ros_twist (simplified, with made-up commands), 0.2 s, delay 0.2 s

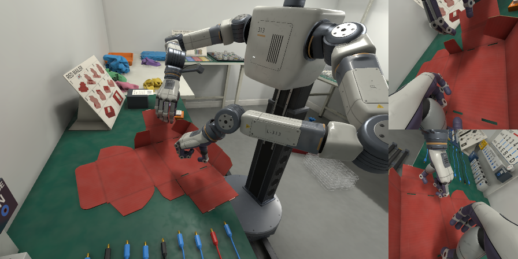R 492 -69 135, 2 2 -100, 61 79 2, 44, tips 15 18 125, 21 77 126, 4 77 125, -12 77 122, -28 80 110. L 501 106 57, 2 -2 -100, -65 76 -3, 29, tips 16 -16 108, 16 -77 109, 6 -44 74, -10 -40 66, -21 -39 60. Base. Camera 773 556 496, -45 -73 -52, -87 49 6

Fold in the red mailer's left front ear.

right_twist: {linear: {x: -0.011, y: 0.040, z: -0.100}, angular: {x: -0.04, y: 0.00, z: -0.01}}
right_gripper: {position: 0.031}
right_thumb: {thumb_x: 0.000, thumb_y: 0.023, thumb_z: -0.005}
right_index: {index_x: 0.000, index_y: -0.022, index_z: -0.005}
right_middle: {middle_x: 0.000, middle_y: -0.005, middle_z: -0.005}
right_ring: {ring_x: 0.000, ring_y: 0.000, ring_z: 0.000}
right_little: {little_x: 0.000, little_y: 0.000, little_z: 0.000}
left_twist: {linear: {x: -0.044, y: 0.090, z: -0.007}, angular: {x: -0.04, y: -0.02, z: 0.25}}
left_gripper: {position: 0.028}
left_thumb: {thumb_x: 0.000, thumb_y: 0.026, thumb_z: -0.002}
left_index: {index_x: 0.001, index_y: -0.027, index_z: 0.001}
left_middle: {middle_x: 0.000, middle_y: 0.000, middle_z: 0.010}
left_ring: {ring_x: 0.002, ring_y: 0.000, ring_z: 0.009}
left_little: {little_x: 0.000, little_y: 0.000, little_z: 0.000}
cmd_vel: {linear: {x: 0.000, y: 0.000}, angular: {z: 0.00}}
